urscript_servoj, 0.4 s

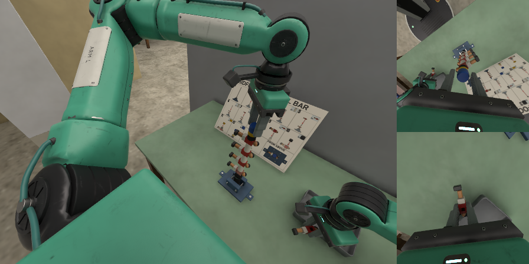R joints 81 38 -97 122 76 -83 131, 449 -117 57, 1 1 -100, 72 69 2, 18. L joints 126 41 -104 119 119 -86 27, 451 146 331, 0 0 -100, 73 68 -1, 39. Torso joints 531. Base. Camera 117 55 606, 54 48 -69, 66 -75 0
servoj([1.4097, 0.6696, -1.6956, 2.1335, 1.3246, -1.4419, 2.2925]) # right
rq_move(214) # right
servoj([2.2009, 0.7146, -1.8142, 2.0771, 2.0702, -1.5084, 0.4665]) # left
rq_move(164) # left
set_torso([0.531])
set_base([0.000, 0.000, 0.0000])

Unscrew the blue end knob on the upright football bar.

servoj([1.3424, 0.6815, -1.7214, 2.3727, 1.2236, -1.4928, 2.7177]) # right
rq_move(223) # right
servoj([2.0872, 0.7272, -1.6824, 2.0781, 2.0182, -1.5920, -0.3579]) # left
set_base([0.000, 0.000, 0.0003])
